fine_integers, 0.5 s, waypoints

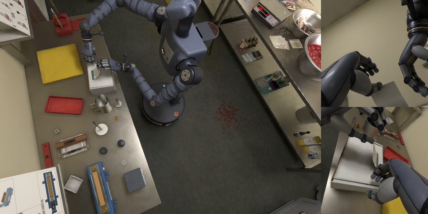R 566 -239 1019, -8 -2 -100, 44 89 -5, 28, tips 15 25 124, 21 68 126, 4 69 125, -13 69 121, -27 70 109. L 544 -127 1083, 96 -20 -21, -22 -6 -97, 25, tips 15 -26 125, 21 -65 125, 4 -65 125, -13 -65 121, -28 -68 109. Base. Camera 493 570 2062, -22 -27 -94, -92 36 11
56609,-23896,101921,-7023,-29829,565,2837,1505,2504,12430,2069,6819,12569,360,6864,12520,-1284,6883,12136,-2732,7038,10941,54427,-12738,108326,-13377,14761,-13040,2453,1457,-2575,12493,2100,-6540,12547,415,-6515,12519,-1264,-6544,12128,-2781,-6817,10916,0,0,0

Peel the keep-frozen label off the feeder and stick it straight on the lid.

56649,-23825,101941,-6899,-29869,599,2864,1473,2554,12431,2075,6873,12563,357,6882,12547,-1286,6885,12133,-2738,7050,10942,52210,-12347,105508,-13069,14459,-13293,2476,1557,-2475,12493,2103,-6528,12544,320,-6515,12541,-1290,-6528,12133,-2788,-6830,10918,2,0,-1
